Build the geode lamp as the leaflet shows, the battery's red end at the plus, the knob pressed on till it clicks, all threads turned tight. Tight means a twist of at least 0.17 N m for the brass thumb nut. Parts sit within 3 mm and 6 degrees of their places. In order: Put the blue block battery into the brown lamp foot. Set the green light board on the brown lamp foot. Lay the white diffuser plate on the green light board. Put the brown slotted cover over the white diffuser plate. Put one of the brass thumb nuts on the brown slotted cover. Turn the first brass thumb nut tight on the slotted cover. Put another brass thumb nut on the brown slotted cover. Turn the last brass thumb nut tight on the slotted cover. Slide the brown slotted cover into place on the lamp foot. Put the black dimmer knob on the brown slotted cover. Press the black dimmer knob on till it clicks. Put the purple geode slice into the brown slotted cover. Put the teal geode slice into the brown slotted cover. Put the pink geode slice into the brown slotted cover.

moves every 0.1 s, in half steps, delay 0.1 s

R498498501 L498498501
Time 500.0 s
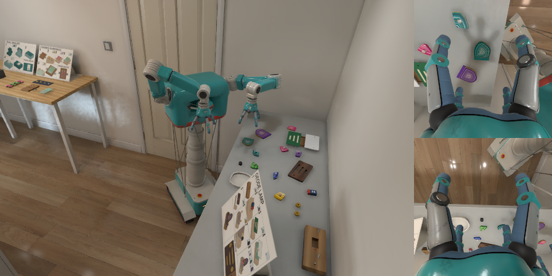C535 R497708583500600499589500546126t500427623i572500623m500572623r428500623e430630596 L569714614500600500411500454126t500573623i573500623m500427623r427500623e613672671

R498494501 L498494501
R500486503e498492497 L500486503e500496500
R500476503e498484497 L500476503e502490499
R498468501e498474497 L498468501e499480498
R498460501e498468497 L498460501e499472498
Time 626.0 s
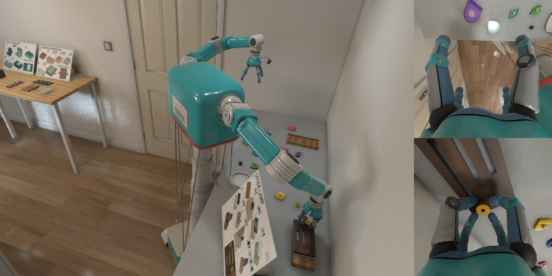C535 R619748446499600499496501600033t500477623i523500623m500523623r478500623e567648425 L570654643500600500545500411126t500573623i573500623m500427623r427500623e515620687

R498498501500408500500
R500498500500386500500
R500498500499384498500r499500500
R500498500499384498500
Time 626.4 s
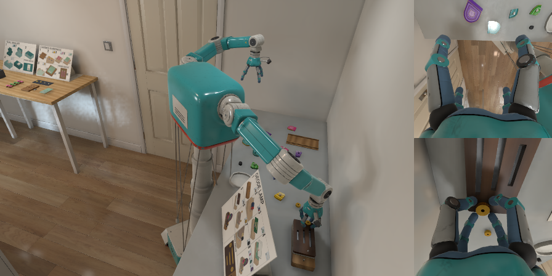C535 R619748446499600499434500575033t500477623i523500623m500523623r478500623e568647426 L571654643500600500545500411126t500573623i573500623m500427623r427500623e515620687

R500496500500384500500
R498498499500384500500
R498498499502384499500
R498498501502384499500
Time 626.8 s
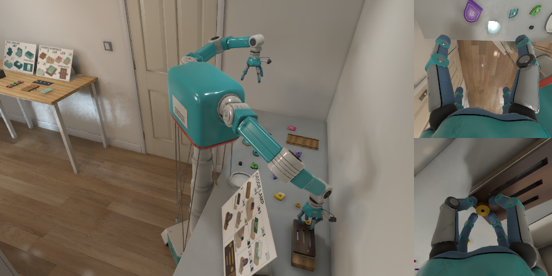C535 R619748446499600499400499497033t500477623i523500623m500523623r477500623e569646426 L571654643500600500545500411126t500573623i573500623m500427623r427500623e515620687

R500498500500384500500
R500498500499384498500
R499496498499384498500
R498496499500384500500
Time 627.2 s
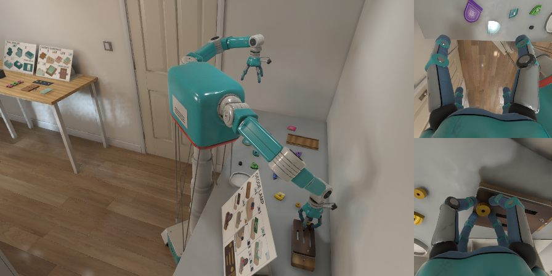C535 R619748446500600499438499422033t500477623i523500623m500523623r477500623e570646426 L571654643500600500545500411126t500573623i573500623m500427623r427500623e515620687

R498498501500384500500
R498498501500382500500
R500498500500382500500
R500498500502384499500
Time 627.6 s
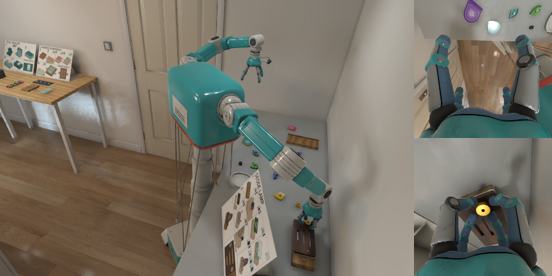C535 R619748446499600499521499402033t500477623i523500623m500523623r477500623e570645426 L571654643500600500545500411126t500573623i573500623m500427623r427500623e515620687

R498498499502384499500
R498498499500384500500
R500498500499384498500
R500498500499384498500
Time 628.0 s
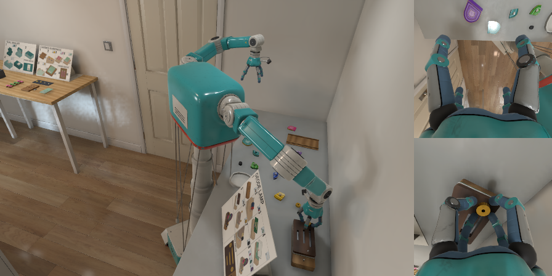C535 R619748446499600499588500453033t500477623i523500623m500523623r477500623e571644427 L570654643500600500545500411126t500573623i573500623m500427623r427500623e515620687

R498496499500390500500t500505500i496500500m500495500r504500500
R498496499500432500500i495500500
R500498500500476500500t500506500i495500500m500494500r504500500
Rt500506500i495500500m500494500r505500500
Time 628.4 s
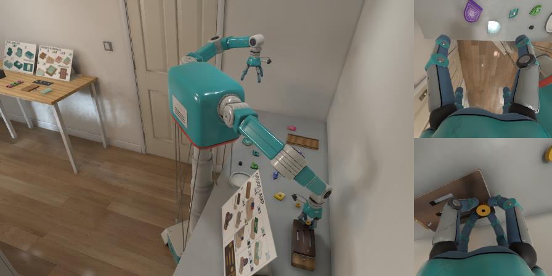C535 R619748446500600499599500515025t500481623i520500623m500519623r480500623e571643427 L570654643500600500545500411126t500573623i573500623m500427623r427500623e515620687

Rt500505500i495500500m500494500r505500500
Rt500500499i495500500m500499499r505500500
Rt500503498i498500499m500496498r502500499
Rt500510495i489500494m500487493r510500494
Rt500516492i481500488m500478488r519500489
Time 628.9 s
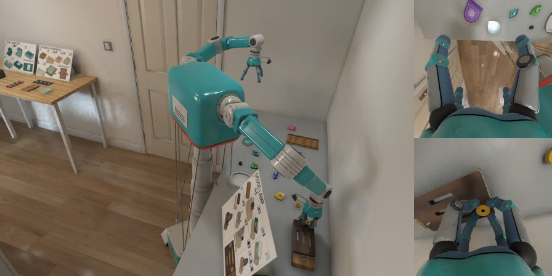C535 R619748446499600499599501515021t500483623i517500624m500518624r483500624e571644427 L570654643500600500545500411126t500573623i573500623m500427623r427500623e515620687

Rt500519490i476500485m500474484r523500486
hold
Rm500475485
hold
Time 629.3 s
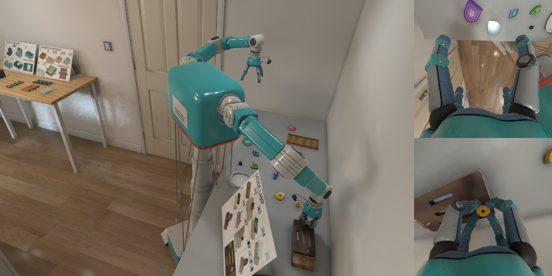C535 R619749446499600499599501515017t500485623i515500622m500516623r484500622e571644427 L571654643500600500545500411126t500573623i573500623m500427623r427500623e516620687

hold
R500496500500550500500
R500496500500598500500
R499496498500614500500
R499496498500616500500
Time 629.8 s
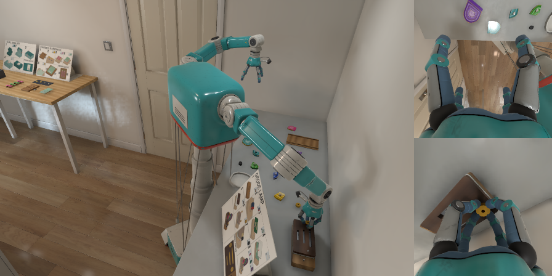C535 R619749446499600499595500469017t500485623i515500622m500516623r484500622e571644427 L571654643500600500545500411126t500573623i573500623m500427623r427500623e516620687

R499496498500616500500
R498496499500616500500
R498496499500616500500
R498496499500616500500
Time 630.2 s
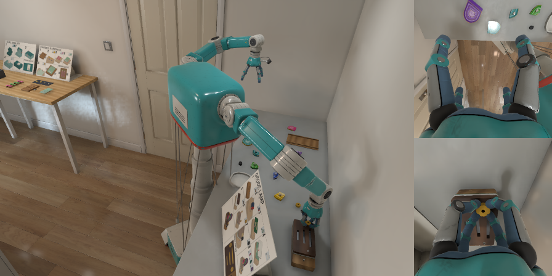C535 R619749446500600500537500407017t500485623i515500622m500516623r484500622e571644427 L571654643500600500545500411126t500573623i573500623m500427623r427500623e516620687

R498496499501618502500e495506497
R498496499501618502500
R498496499498618501500
R498496499498616501500
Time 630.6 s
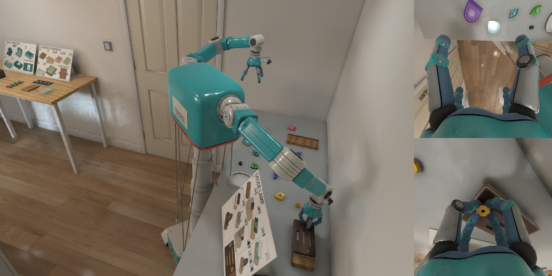C535 R619749446499600500452499412017t500485623i515500622m500516623r484500622e570645426 L571654643500600500545500411126t500573623i573500623m500427623r427500623e516621686

R498496501500616500500
R498494501500618500500
R498494501500618500500
R498496501500616500500
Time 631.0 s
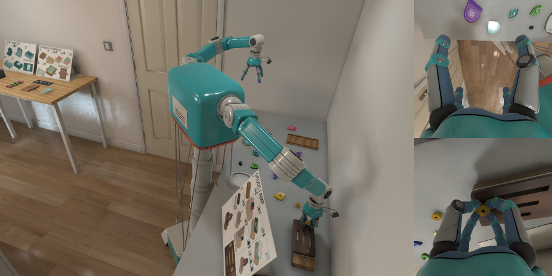C535 R619749446499600499402499482017t500485623i515500622m500516623r484500622e569646426 L571654643500600500545500411126t500573623i573500623m500427623r427500623e516621686

R498496501500616500500
R498494501500616500500
R498494501500618500500e493508498
R500494500500618500500
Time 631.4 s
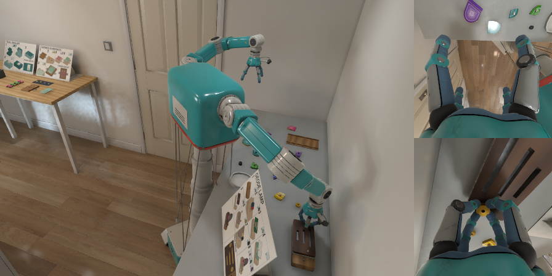C535 R619749446500600499423500564017t500485623i515500622m500516623r484500622e569646426 L571654643500600500545500411126t500573623i573500623m500427623r427500623e516621686

R500494500500616500500
R500496500500608500500t500514493i482500491m500481490r517500491
R500494500500568500500t500505498i494500497m500493497r506500497
R500494500t500499500i501500500m500501500r499500500
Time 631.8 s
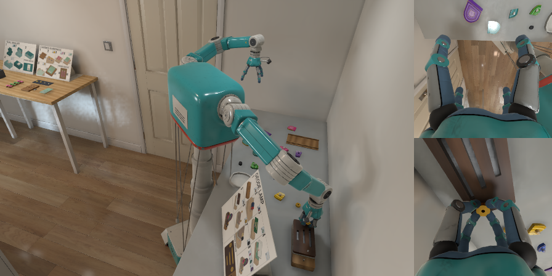C535 R619749446499600499492501600018t500485623i516500623m500516623r484500622e568648425 L571654643500600500545500411126t500573623i573500623m500427623r427500623e516620687

Rt500498500i502500500m500502500r498500500
Rt500497500i503500500m500503500r497500500
Rt500496499i503500499m500504499r496500499
Rt500495499i505500499m500505499r495500500
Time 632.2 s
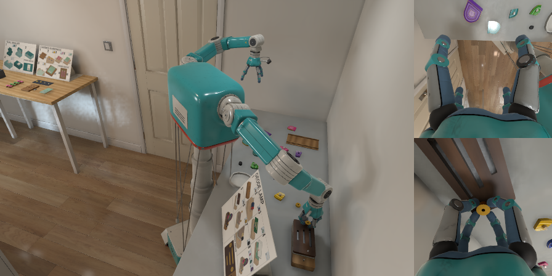C535 R619748446500600499497501600024t500482624i519500623m500519624r481500623e567648425 L570654643500600500545500411126t500573623i573500623m500427623r427500623e516620687

Ri504500500m500504500
Rr498500501
hold
R498498499500492500500
R498498501500452500500
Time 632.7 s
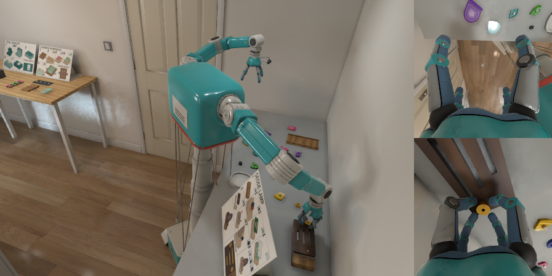C535 R619748446500600499497501600032t500477623i523500623m500523623r477500623e567648425 L570654643500600500545500411126t500573623i573500623m500427623r427500623e516620687

R498498501500408500500
R500498500500388500500
R498498501500384500500
R498498501502384499500
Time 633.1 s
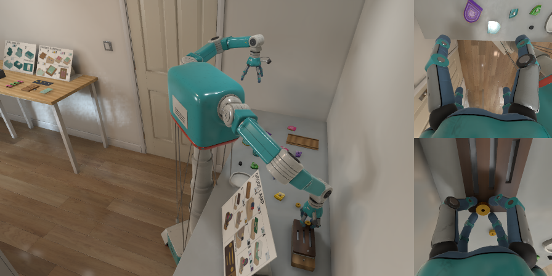C535 R619748446499600499443501582033t500477623i523500623m500523623r477500623e568647426 L570654643500600500545500411126t500573623i573500623m500427623r427500623e516620687

R500496500502384499500
R499498498499384498500
R498498499499384498500
R498498501500382500500
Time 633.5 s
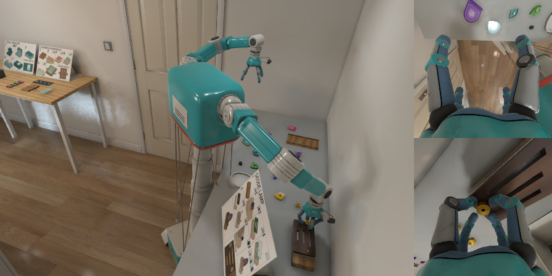C535 R619748446500600499400500509033t500477623i523500623m500523623r477500623e569646426 L571654643500600500545500411126t500573623i573500623m500427623r427500623e516620687

R500496500500382500500
R499498498500382500500
R500498500500384500500
R498498501500384500500
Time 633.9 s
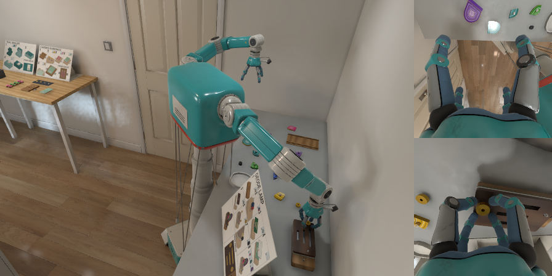C535 R619748446499600499430499428033t500477623i523500623m500523623r477500623e570645426 L571654643500600500545500411126t500573623i573500623m500427623r427500623e516620687

R498498499502384499500
R498498501502384499500
R500496500499384498500
R500496500499382498500
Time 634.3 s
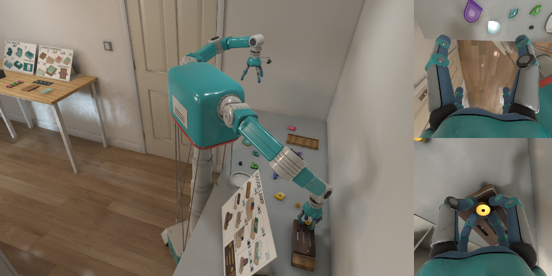C535 R619748446499600499509500400033t500477623i523500623m500523623r477500623e570645426 L570654643500600500545500411126t500573623i573500623m500427623r427500623e516620687

R498498499500382500500
R498498499500384500500
R499498498500384500500
R500498500500382500500
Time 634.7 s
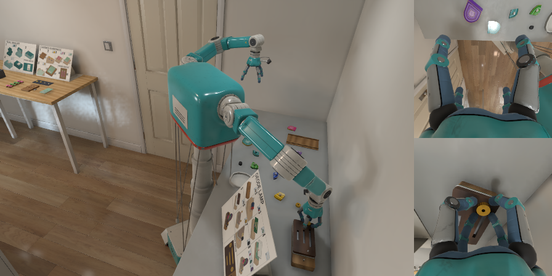C535 R619748446500600499583500444033t500477623i523500623m500523623r477500623e571644427 L571654643500600500545500411126t500573623i573500623m500427623r427500623e516620687

R498498501500390500500t500503500i497500500m500496500r504500500
R500496500500432500500t500504500i496500500m500495500r505500500
R500496500500476500500t500504500i496500500m500495500r505500500
R500498500500496500500t500504500i495500500m500494500r505500500
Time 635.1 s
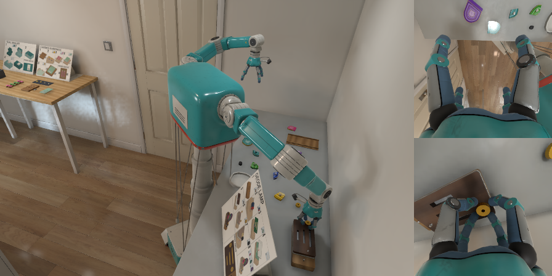C535 R619748446499600499599501513028t500479623i521500623m500521623r480500623e571644427 L571654643500600500545500411126t500573623i573500623m500427623r427500623e516620687

Rt500504500i496500500m500495500r505500500
Rt500504500i495500500m500494500r503500500
Rt500499500i495500500m500499499r500500499
Rt500505497i492500496m500490495r510500495
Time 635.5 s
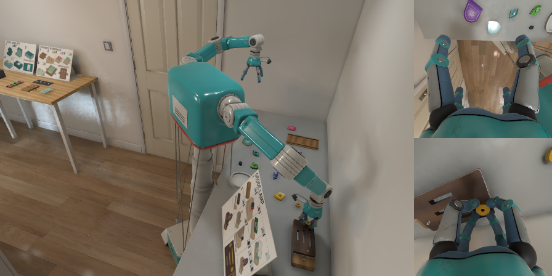C535 R619748446499600499599501515021t500483623i517500624m500517624r483500624e571644427 L570654643500600500545500411126t500573623i573500623m500427623r427500623e516620687

Rt500512494i484500491m500482490r519500490
R498498499t500512494i484500490m500481490r519500490
hold
Rr518500491
Ri485500492
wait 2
R498496499500548500500
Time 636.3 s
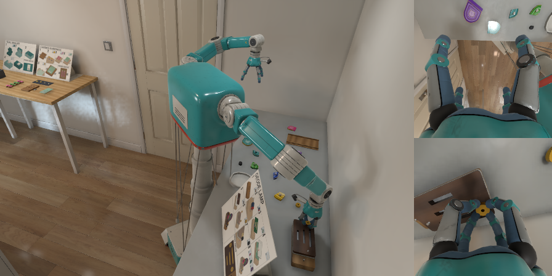C535 R619748446499600499599501515018t500484622i515500622m500515623r484500623e571644427 L571654643500600500545500411126t500573623i573500623m500427623r427500623e516620687

R498496499500598500500
R498498501500614500500t500511494i483500491m500481490r519500490
R498496501500616500500t500513493i481500489m500479488r521500488
R498496501500616500500t500511495i484500492m499483491r517500491
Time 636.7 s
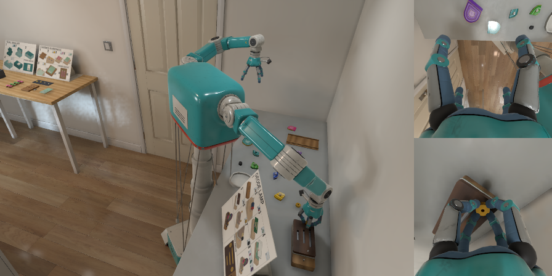C535 R619748446499600499586500449018t500484622i515500622m500515623r484500623e571644427 L571654643500600500545500411126t500573623i573500623m500427623r427500623e516620687

R498496501500618500500
R498496501500618500500
R498496501500616500500
R500496500500616500500
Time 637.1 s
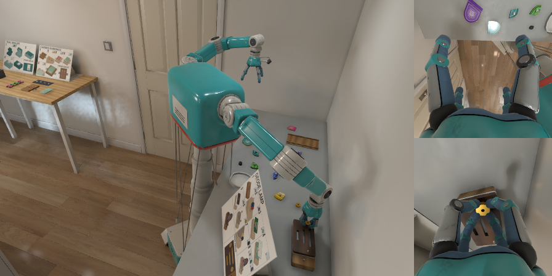C535 R619748446499600499515499401018t500484623i516500623m500515623r484500623e571644427 L571654643500600500545500411126t500573623i573500623m500427623r427500623e516620687

R500496500500616500500
R498496501500616500500e491510496
R500496500500618500500
R500496500500616500500i484500491
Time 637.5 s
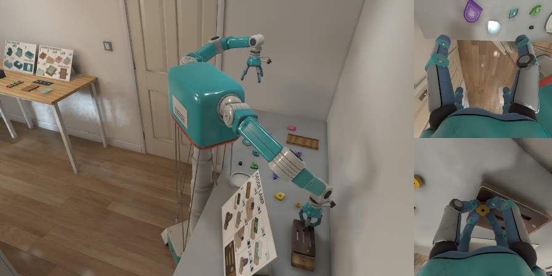C535 R619749446499600499434499425018t500484623i516500623m500515623r484500623e570646426 L571654643500600500545500411126t500573623i573500623m500427623r427500623e516620687

R500496500500616500500
R500496500500618500500
R500496500500616500500m499482490
R500496500498616501500m499482490
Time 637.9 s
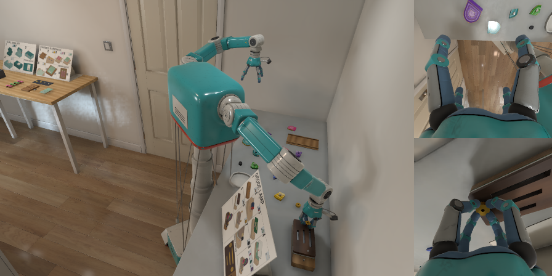C535 R619749446499600500400499503018t500484623i516500623m500515623r484500623e569647426 L571654643500600500545500411126t500573623i573500623m500427623r427500623e515620687

R500496500498616501500
R500496500500618500500
R498496499500616500500m499483490
R498496499500616500500m499483490
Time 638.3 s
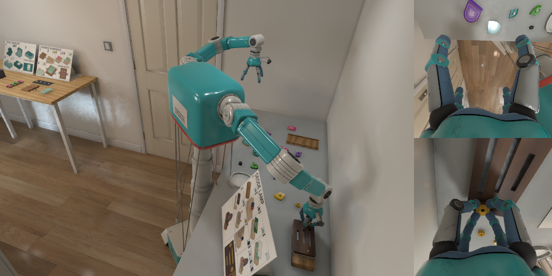C535 R619749446500600499438500579018t500484623i515500623m500515623r484500623e568647426 L571654643500600500545500411126t500573623i573500623m500427623r427500623e515620687

R499496498500610500500t500508496i488500494m499487494r513500494
R499496498500570500500t500503499i496500498m500495498r505500498
R498496499500524500500t500499500i501500500m500501500r499500500
Rt500498500i502500500m500502500r498500500
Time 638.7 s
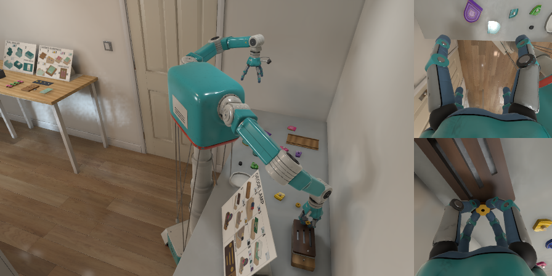C535 R619749446500600499497501600019t500484623i516500623m500516624r484500623e567648425 L570654643500600500545500411126t500573623i573500623m500427623r427500623e515620687

Rt500497500i503500500m500503500r497500500
Rt500496500i504500500m500503500r496500500
Rt500496500i505500500m500505500r495500500
Rt500497500
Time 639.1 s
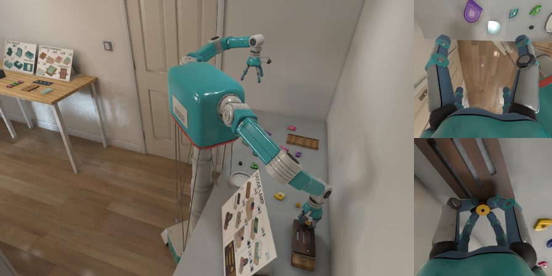C535 R619748446500600499497501600027t500480623i520500623m500520624r480500623e567648425 L570654643500600500545500411126t500573623i573500623m500427623r427500623e515620687

R500498500t500498500
hold
R498498501500492500500
R498498501500452500500
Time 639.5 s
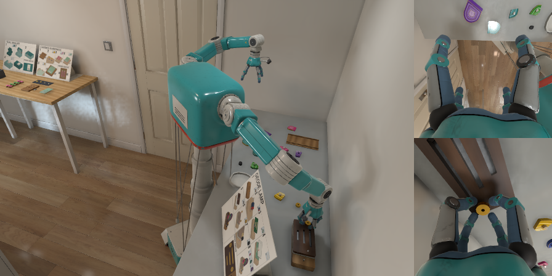C535 R619748446500600499496501600032t500477623i523500623m500523624r477500623e567648425 L571654643500600500545500411126t500573623i573500623m500427623r427500623e515620687

R500496500500408500500
R499496498500388500500
R499498498500384500500
R498498501500384500500
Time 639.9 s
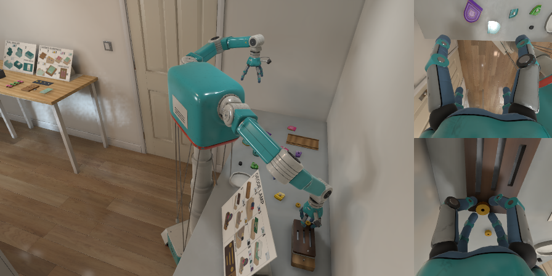C535 R619748446499600499435500576033t500477623i523500623m500523624r477500623e568647425 L571654643500600500545500411126t500573623i573500623m500427623r427500623e515620687

R498498501502382499500
R498498501502382499500
R499498498499384498500
R500498500499384498500
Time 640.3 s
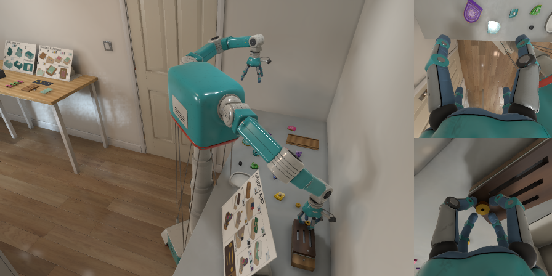C535 R619748446499600500400499498033t500477623i523500623m500523624r477500623e569646426 L570654643500600500545500411126t500573623i573500623m500427623r427500623e515620687

R500498500500382500500
R498496501500382500500
R498496499500384500500
R498498499502384499500
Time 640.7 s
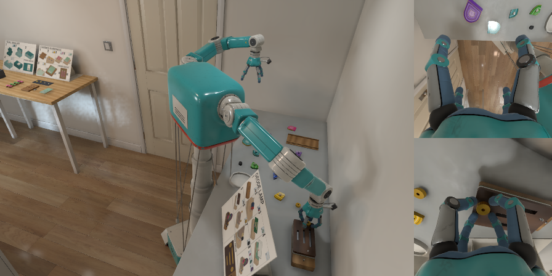C535 R619748446499600499438499422033t500477623i523500623m500523624r477500623e570646426 L571654643500600500545500411126t500573623i573500623m500427623r427500623e515620687

R500498500502384499500
R500498500499384498500
R500498500499384498500
R498498501500382500500
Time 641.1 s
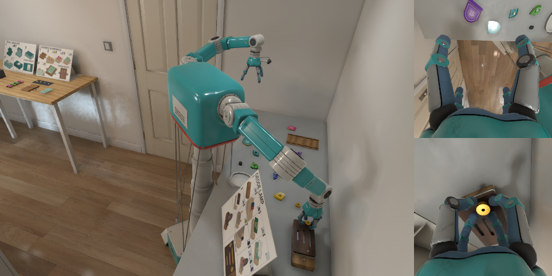C535 R619748446500600499520499402033t500477623i523500623m500523624r477500623e570645426 L571654643500600500545500411126t500573623i573500623m500427623r427500623e515620687

R498498499500384500500
R498498499500384500500
R500496500500382500500
R500496500500384500500
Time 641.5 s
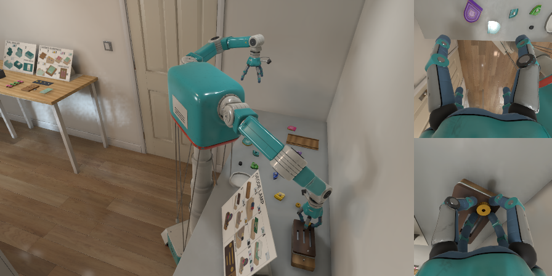C535 R619748446500600499589500454033t500477623i523500623m500523624r477500623e571644427 L570654643500600500545500411126t500573623i573500623m500427623r427500623e515620687

R499498498500392500500t500504500i496500500m500494499r505500499
R498498501502432499500t500505500i495500500r506500499
R500498500502476499500t500505500m500494500r506500500
R500498500500496500500t500505500i495500500m500495500r505500500
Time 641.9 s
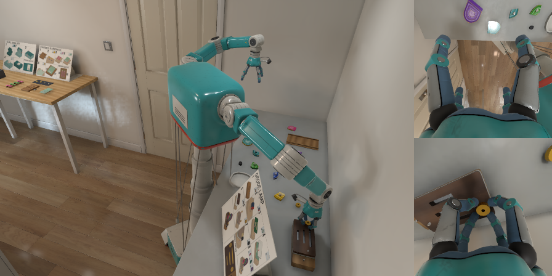C535 R619748446500600500599500515024t500481623i520500623m500519623r481500623e571644427 L571654643500600500545500411126t500573623i573500623m500427623r427500623e515620687

Rt500505500i495500500m500495500r504500500
Rt500499500i495500500m500500499r501500500
Rt500503498i496500498m500494497r505500498
R498498499t500510495i487500493m500484492r515500493
Rt500513494i483500490m500481490r519500490
hold
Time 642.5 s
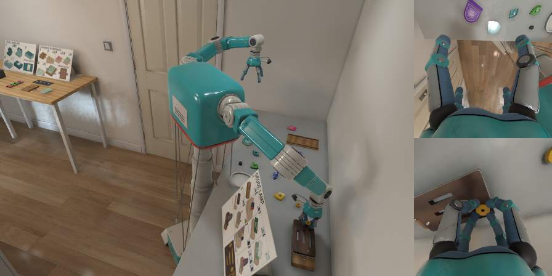C535 R619748446499600499599501515019t500484623i516500623m500516623r483500623e571644427 L571654643500600500545500411126t500573623i573500623m500427623r427500623e515620687

hold
hold
R498496501500548500500
R498496501500598500500
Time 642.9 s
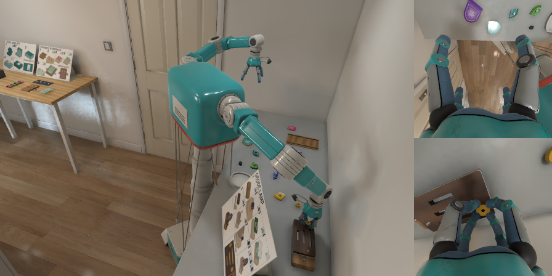C535 R619748446499600499599501510018t500485623i515500623m500516623r484500623e571644427 L571654643500600500545500411126t500573623i573500623m500427623r427500623e515620687

R498496499500614500500
R498496499500616500500
R498496499500616500500t500512494i483500491m500481490r518500490
R498496499500616500500t500511495i484500492m500482491r517500491
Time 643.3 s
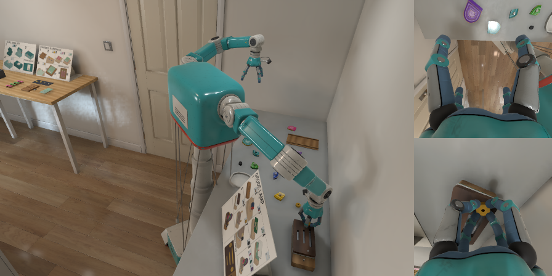C535 R619748446500600499573500432018t500485623i515500623m500516623r484500623e571644427 L571654643500600500545500411126t500573623i573500623m500427623r427500623e515620687

R498496499501618502500t500512494i483500491m500481490r518500490
R498496499501616502500t500514492i481500488m500479488r520500488
R498496499500618500500t500512493i483500490m500481490r518500490
R498496501500616500500t500511494i484500491m500483491r517500491
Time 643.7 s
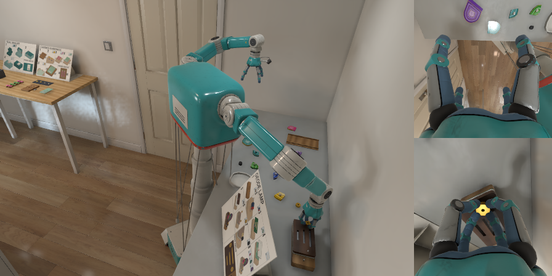C535 R619749446499600500494500400018t500485623i515500623m500516623r484500623e571645426 L571654643500600500545500411126t500573623i573500623m500427623r427500623e515620687

R498496501500616500500t500513493i482500490m500481489r519500489e491508496
R498496501500616500500t500511494i484500491m500483491r517500491
R498496499500618500500
R500496500500618500500
